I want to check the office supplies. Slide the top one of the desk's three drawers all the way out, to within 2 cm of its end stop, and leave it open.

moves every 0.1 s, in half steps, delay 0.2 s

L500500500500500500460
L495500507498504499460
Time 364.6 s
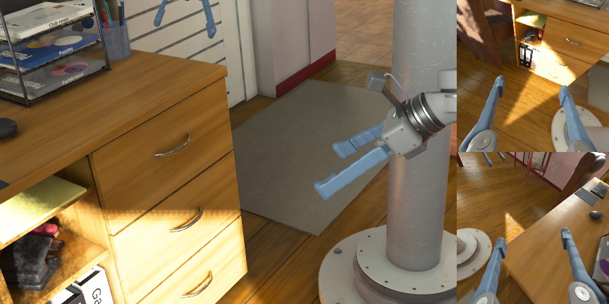C528 R456603604492559420409463481124e532557701 L524628463426561526535502594124e637537439

L490502518497512498460
L480502532493522495460
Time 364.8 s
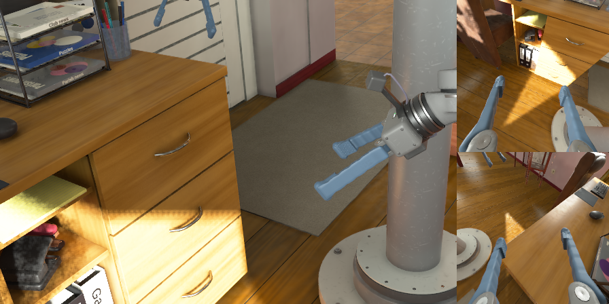C528 R456603604492559420409463481124e532557701 L524628463426561526535502594123e637537439

L474502548491534496460
L468502558488542496460
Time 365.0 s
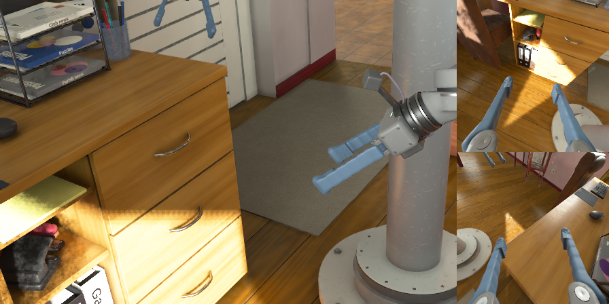C528 R456603604492559420409463481124e532557701 L523629465427562528538503592084e636536438

L465504565488546496460
L461506568487546498460
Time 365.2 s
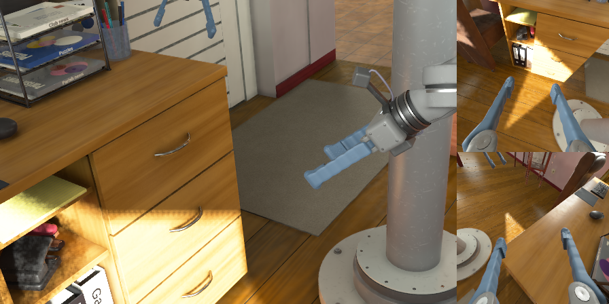C528 R456603604492559420409463481124e532557701 L521629468430564532545505589084e632536436

L458506571486546500481
L457506573483546503500
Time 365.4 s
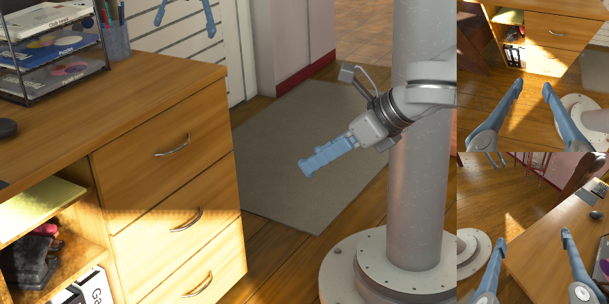C528 R456603604492559420409463481124e532557701 L517629475436566540559508580037e628538436

L455504576483544508500
L451506578482542512500
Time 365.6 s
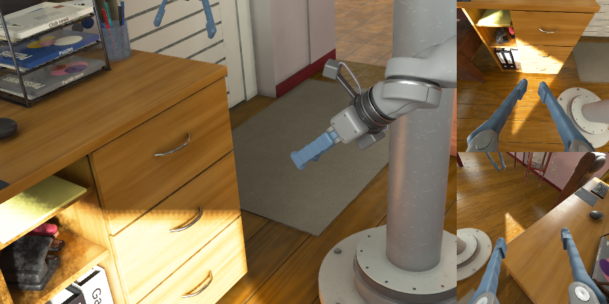C528 R456603604492559420409463481124e532557701 L514630481442568546569511571026e624543437

L450506580480540515500
L449508581478540519500
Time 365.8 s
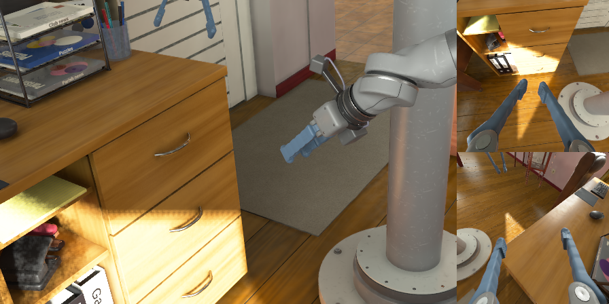C528 R456603604492559420409463481124e532557701 L510630487447569549578517561026e620548439

L447508580476536520500
L447508580475534522500
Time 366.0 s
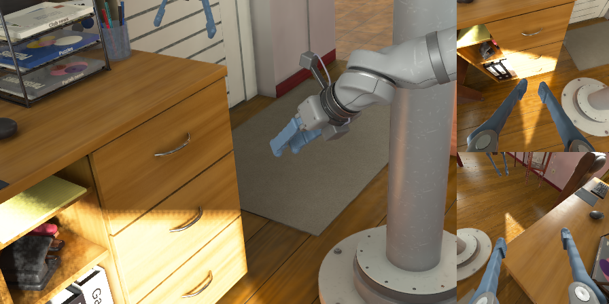C528 R456603604492559420409463481124e532557701 L507631493449569551582522553026e615553441

L446510579473532525500
L444510578472530527500
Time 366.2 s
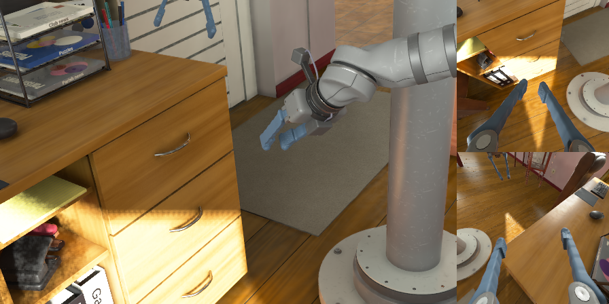C528 R456603604492559420409463481124e532557701 L501632501451570552586532539026e610558444

L444512578472528527500
L445512576471524528500
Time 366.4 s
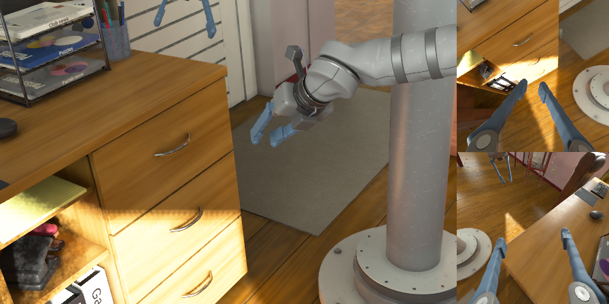C528 R456603604492559420409463481124e532557701 L497633508451570551587541527026e606563447

L446514575469524527500
L445516574468522529500
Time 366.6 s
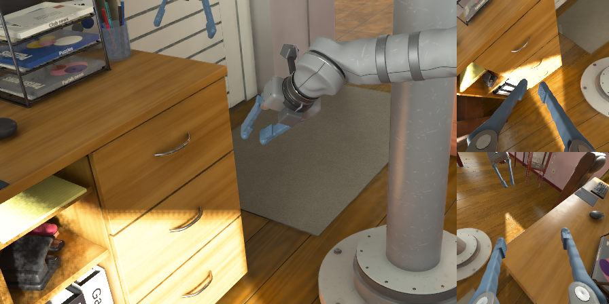C528 R456603604492559420409463481124e532557701 L492634515449570550585550516026e601567450

L443516572466522528500
L443520572465522527500
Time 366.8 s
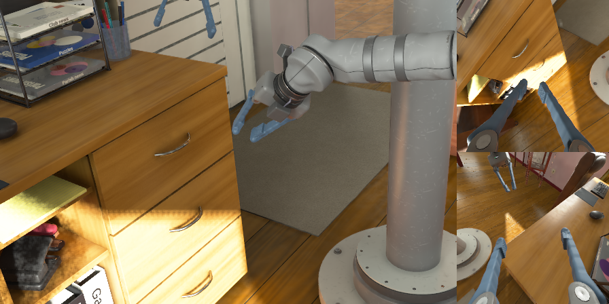C528 R456603604492559420409463481124e532557701 L487635521447570547581558505026e598572455

L440520573466522525500
L435526577464522524500
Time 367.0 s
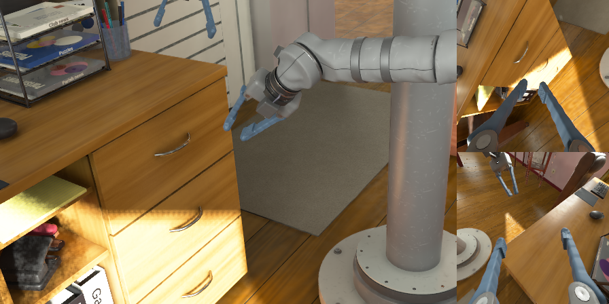C528 R456603604492559420409463481124e532557701 L483636527444570544576565494026e594576460

L429532582465522522500
L421540586466520521500
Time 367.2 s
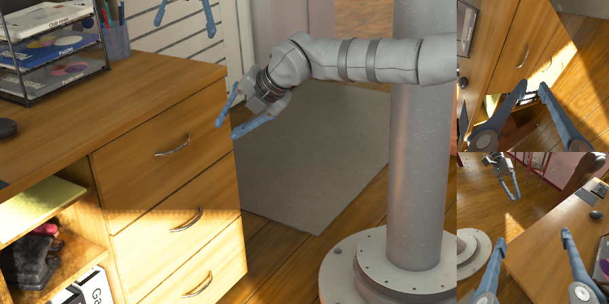C528 R456603604492559420409463481124e532557701 L479638532442570541572568485026e589580466

L415550587471518517500
L417558579479512512500
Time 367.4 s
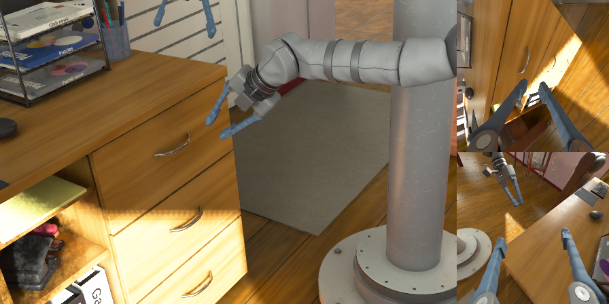C528 R456603604492559420409463481124e532557701 L471641541440570537564571471026e584583473

L419564568487508508500
L428566552
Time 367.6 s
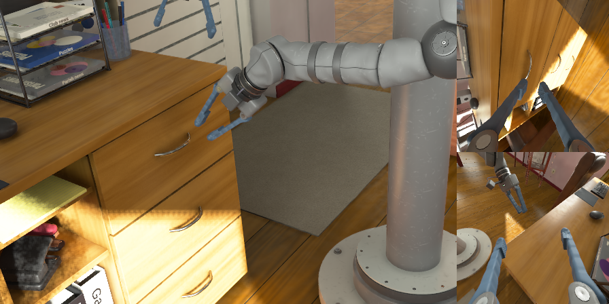C528 R456603604492559420409463481124e532557701 L464646548438570535559571461026e577586482

L438564540
L450554526
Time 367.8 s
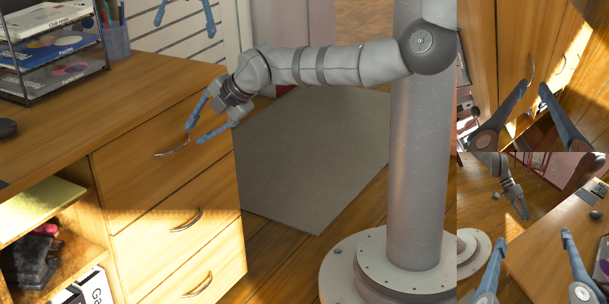C528 R456603604492559420409463481124e532557701 L457651554437570534556571458026e571587490

L460544519
L470534511498498499500
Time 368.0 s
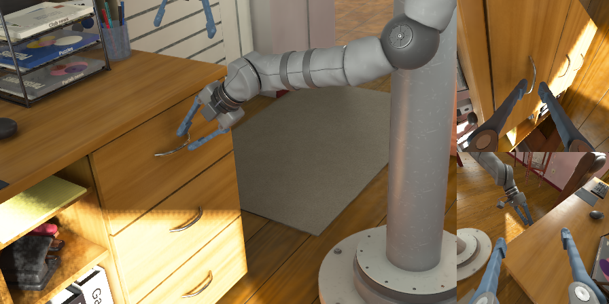C528 R456603604492559420409463481124e532557701 L452656557437570534556571457026e565586497

L480524508
L489514505
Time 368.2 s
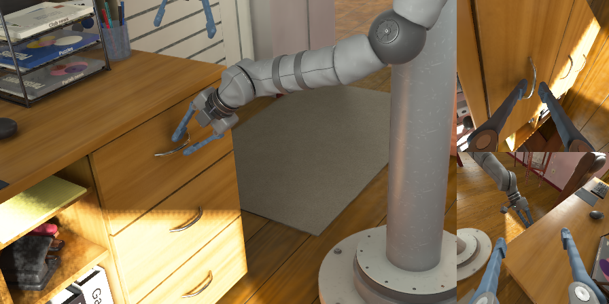C528 R456603604492559420409463481124e532557701 L449660559437570534556571457026e560585501

hold
L497502501
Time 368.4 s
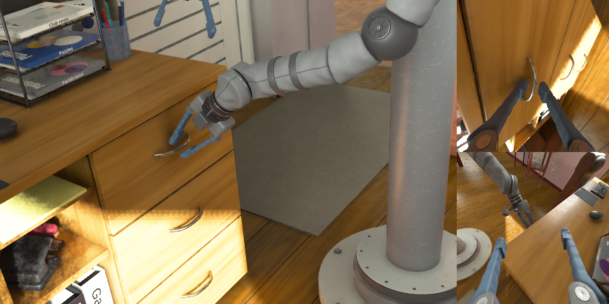C528 R456603604492559420409463481124e532557701 L447662560437570533556570457026e558584504

hold
hold
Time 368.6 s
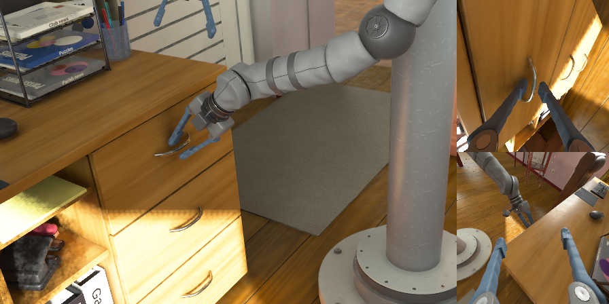C528 R456603604492559420409463481124e532557701 L447662560437570533556570457026e557584505

hold
L500500500500500500474
hold
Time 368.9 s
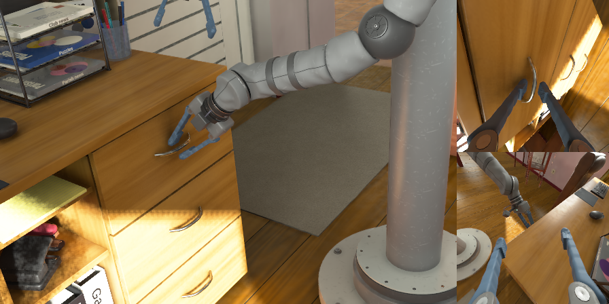C528 R456603604492559420409463481124e532557701 L446662560437570533556570457026e557583505

hold
hold
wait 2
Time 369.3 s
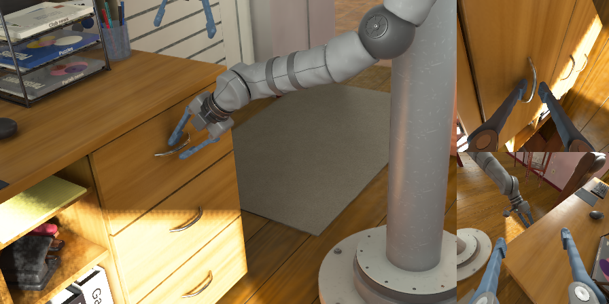C528 R456603604492559420409463481124e532557701 L446662560437570533556570457024e557583505

hold
hold
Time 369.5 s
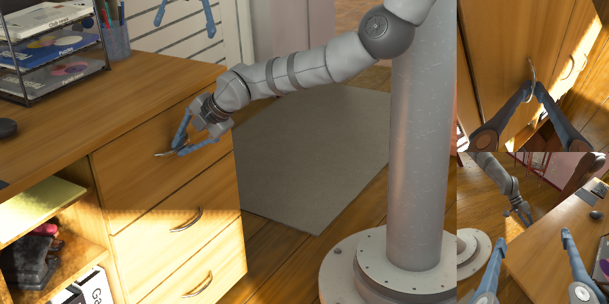C528 R456603604492559420409463481124e532557701 L446663560437571533556570457005e557583505

L505494496
L512494489
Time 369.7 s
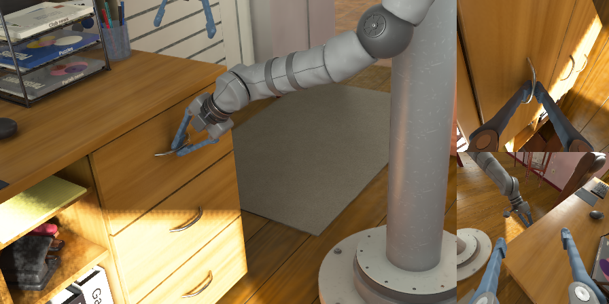C528 R456603605492559420409463481124e532557701 L446663560437571533556570457002e556583506

L526494479e527510465
L548494462
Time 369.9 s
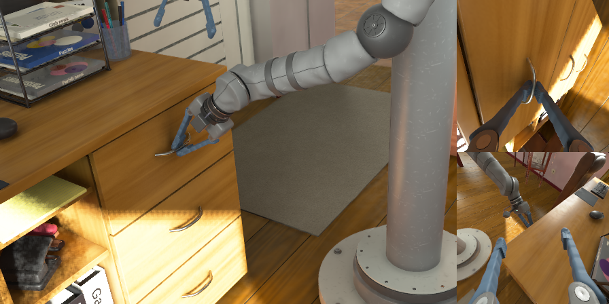C528 R456603604492559420409463481124e532557701 L446663560437571533556570457002e556583506

L568494447
L591494431
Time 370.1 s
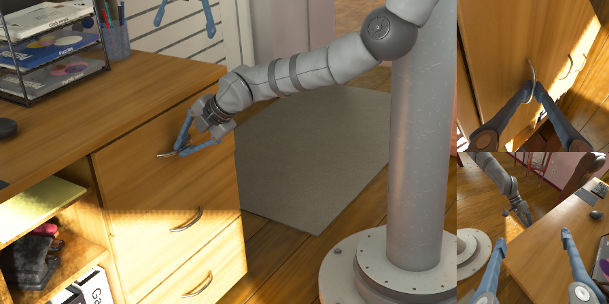C528 R456603604492559420409463481124e532557701 L449663559437571533556570457002e558584504

L604494419
L612496415
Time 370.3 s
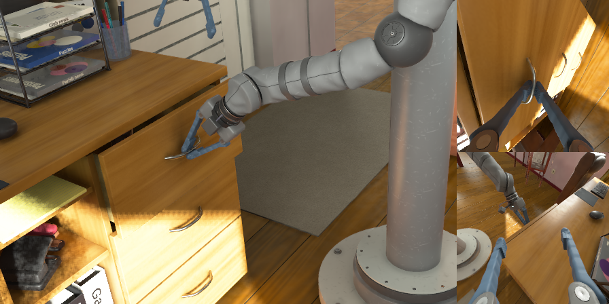C528 R456603604493559420409463481124e532557701 L454663554437571533556570456002e562585499

L613496413
L613496413e607486408
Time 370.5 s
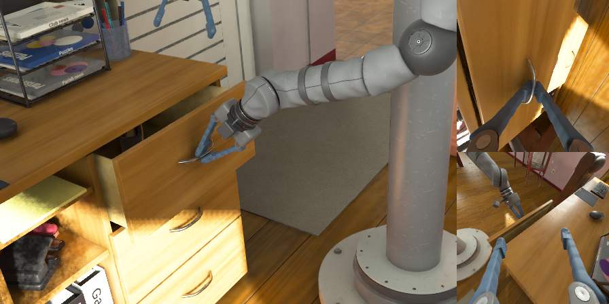C528 R456603604493559420409463481124e532557701 L464663547437570533556570457002e571587491

L615496411
L615496411
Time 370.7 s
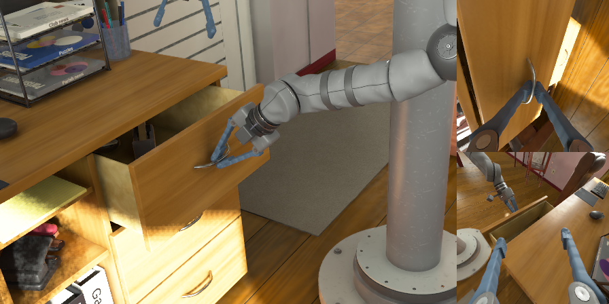C528 R456603604492559420409463481124e532557701 L473663540437570533556571457002e581588483

L616496410
L616496410
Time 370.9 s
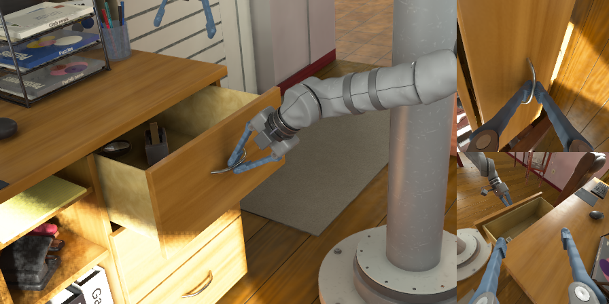C528 R456603604492559420409463481124e532557701 L480663534437570533556571457002e590586476

L616496410
L616496410
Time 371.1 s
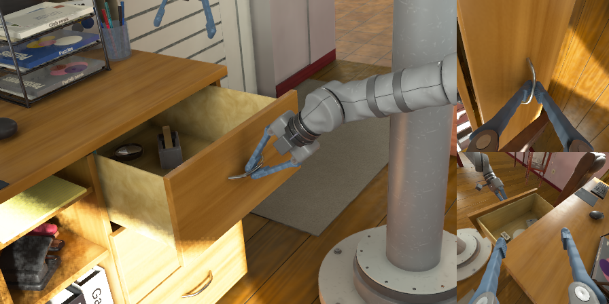C528 R456603604492559420409463481124e532557701 L492663525437570533556571457002e598583469

L612496412
L599496423
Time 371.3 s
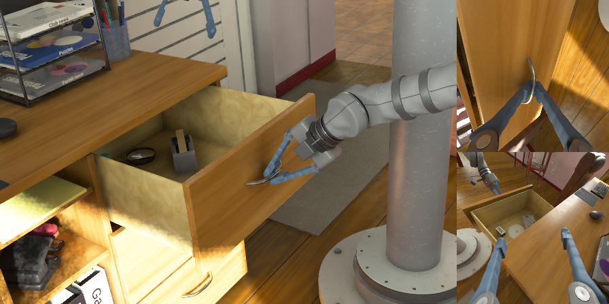C528 R456603604492559420409463481124e532557701 L500663519437570533556571457002e606579463

L584496434
L564496449
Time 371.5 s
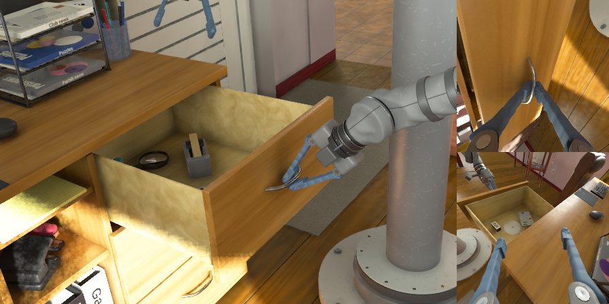C528 R456603604492559420409463481124e532557701 L509663512437570533556571457002e614574458

L550496459
L538496470
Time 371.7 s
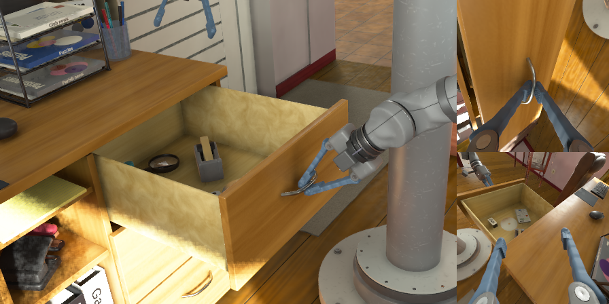C528 R456603604492559420409463481124e532557701 L517663506437570533556571457002e619569454

L529496476
L521496480
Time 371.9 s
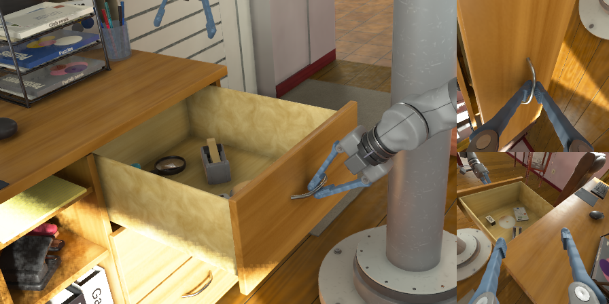C528 R456603604492559420409463481124e532557701 L522663502437570533556571457002e622566452

L517496485
hold
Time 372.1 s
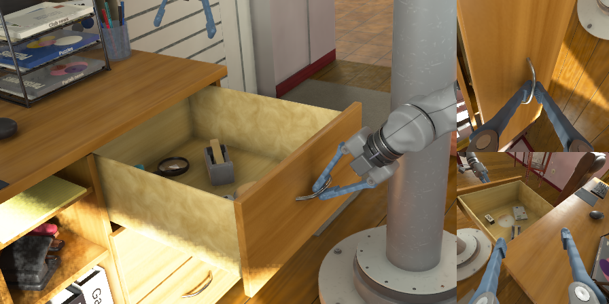C528 R456603604492559420409463481124e532557701 L524663501437570534556571457002e623565451

hold
L517496485498498499534
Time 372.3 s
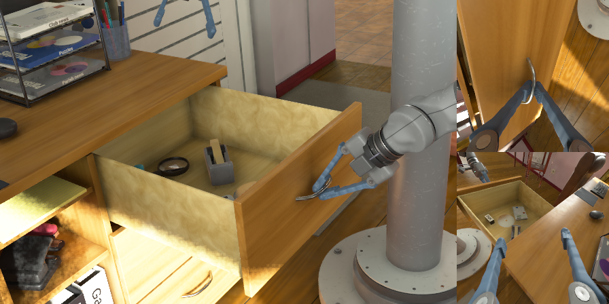C528 R456603605492559420409463481124e532557701 L524663501437570534556571457002e623565451

hold
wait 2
L512496489
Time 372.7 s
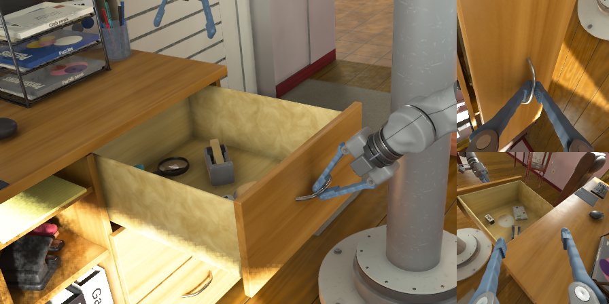C528 R456603604492559420409463481124e532557701 L524663501437570534555571457002e623564450

hold
L498502499
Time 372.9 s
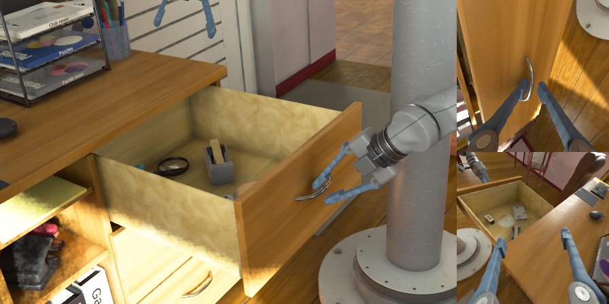C528 R456603604493559420409463481124e532557701 L526662499437570533556571457034e624563450

R500500500 L505496496
L513486492
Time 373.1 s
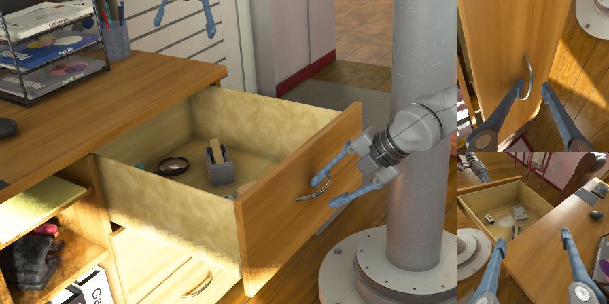C528 R456603604493559420409463481124e532557701 L526662499437570533556571457040e625563450

L529470486
L546454476
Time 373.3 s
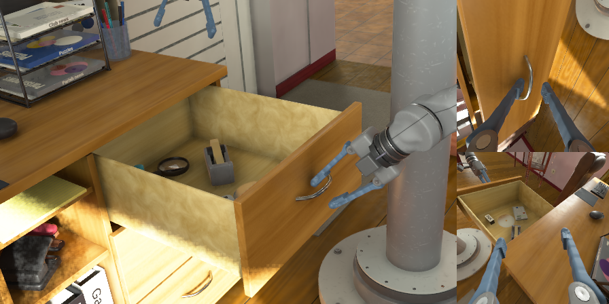C528 R456603605492559420409463481124e532557701 L526662499437570533556571457040e625563450

R500500500 L560444469
L568438462
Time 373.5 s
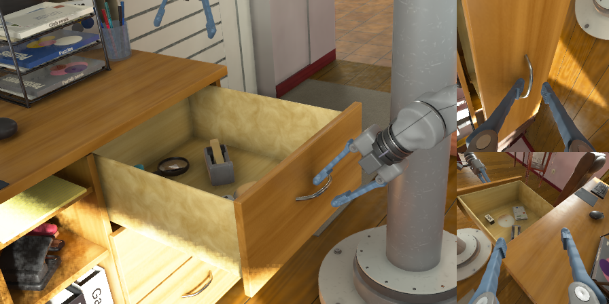C528 R456603604492559420409463481124e532557701 L528660498437570533556571457040e627561449

L564444464
L553454469
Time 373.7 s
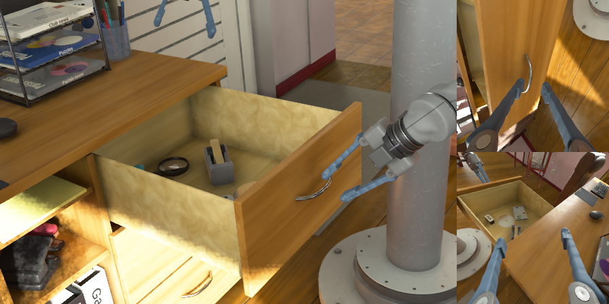C528 R456603604492559420409463481124e532557701 L533656495437570533557570457040e631556446

L535472481
L518486491
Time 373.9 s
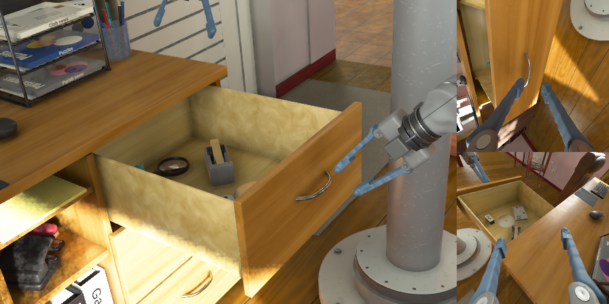C528 R456603604492559420409463481124e532557701 L538651492437571533557570457040e635549444

hold
hold
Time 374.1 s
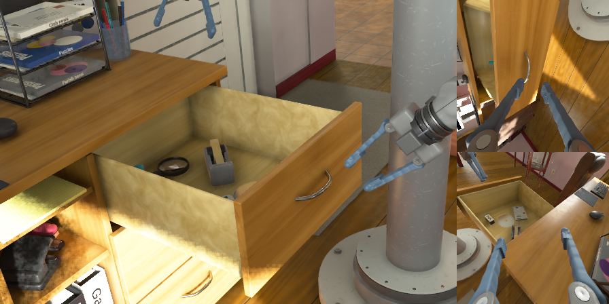C528 R456603604492559420409463481124e532557701 L542647490437571533556570457040e638544442

hold
hold
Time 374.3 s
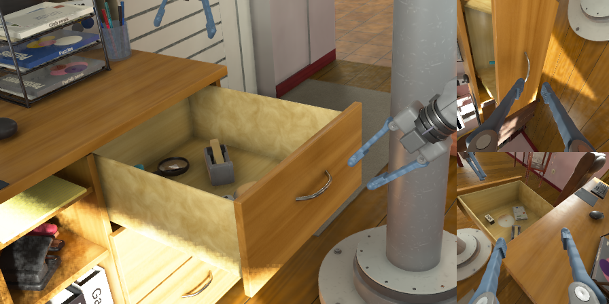C528 R456603604492559420409463481124e532557701 L543647489437570533556571457040e639543442

hold
hold
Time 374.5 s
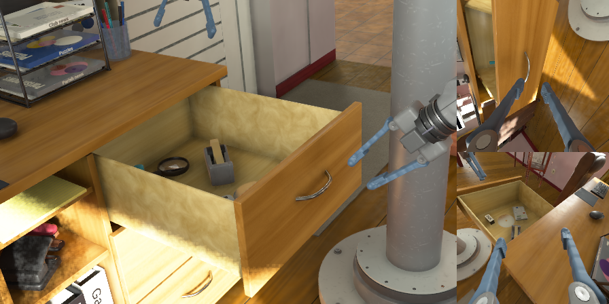C528 R456603604492559420409463481124e532557701 L543647489437570533556571457040e639543442

hold
hold
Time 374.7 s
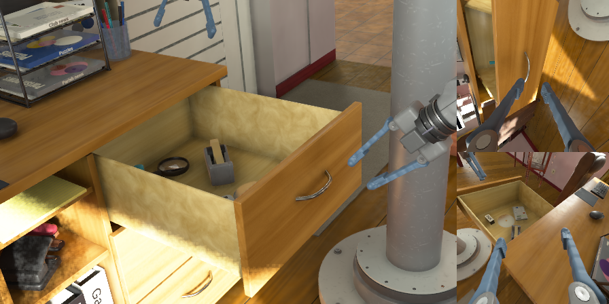C528 R456603604492559420409463481124e532557701 L543647489437570533556571457040e639543442

hold
hold
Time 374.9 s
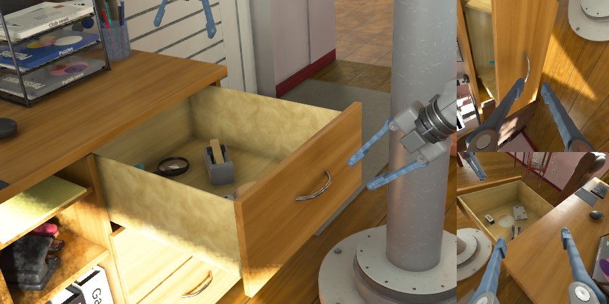C528 R456603604492559420409463481124e532557701 L543647489437570533556571457040e639543442

hold
hold
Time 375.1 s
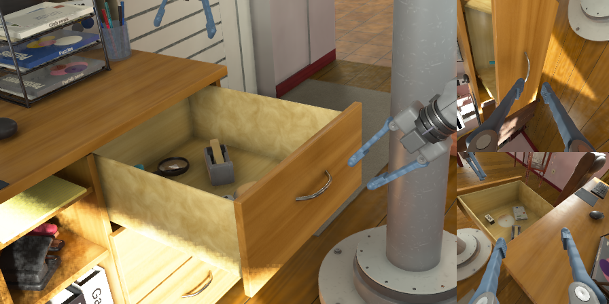C528 R456603604492559420409463481124e532557701 L543647489437570533556571457040e639543442

done
